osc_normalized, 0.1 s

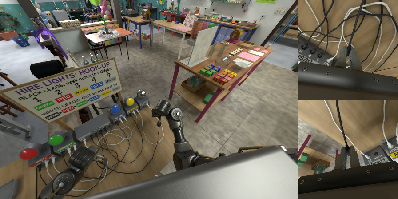R 513 -171 119, 34 -5 -94, 15 99 0, 10. L 323 291 95, 22 25 -94, -84 55 -5, 10. Base. Camera 127 -16 769, 65 -14 -75, -21 -98 0

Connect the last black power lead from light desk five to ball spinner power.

[0.084, 0.041, -0.002, -0.001, 0.002, 0.109, 1.00, 0.113, -0.062, 0.001, -0.002, -0.009, -0.101, 1.00, 0.000, 0.000, 0.000]
